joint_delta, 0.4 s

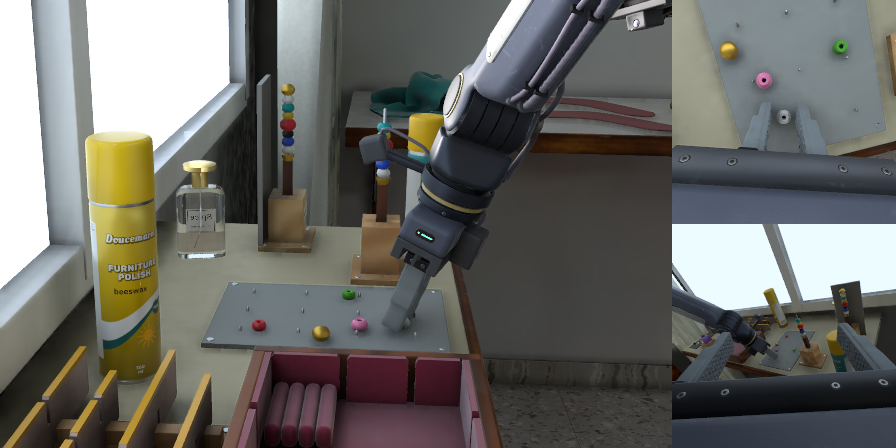R joints 76 -3 -6 140 64 93 39, 278 -301 310, 84 54 -7, 50 -82 -28, 110. L joints -4 57 17 102 96 -30 66, 513 33 23, 33 -12 -94, -35 -94 0, 26. Torso joints 498. Camera 561 888 374, 2 -96 -29, -100 -3 2

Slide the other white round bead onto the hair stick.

L500504499497500500499474
